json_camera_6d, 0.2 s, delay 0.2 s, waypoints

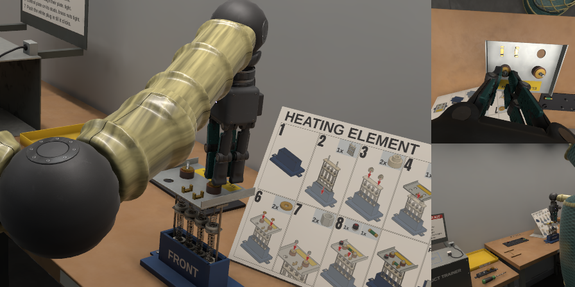R 14 43 1154, -9 93 34, -44 -35 83, 16. Camera 646, 9 -94 -34
{"arm": {"position": [0.014, 0.043, 1.154], "rotation": [-0.894, 0.077, -0.440, -0.438, -0.346, 0.829], "gripper": 0.016}}

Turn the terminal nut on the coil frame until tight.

{"arm": {"position": [0.015, 0.043, 1.154], "rotation": [-0.895, 0.076, -0.440, -0.437, -0.346, 0.830], "gripper": 0.000}}
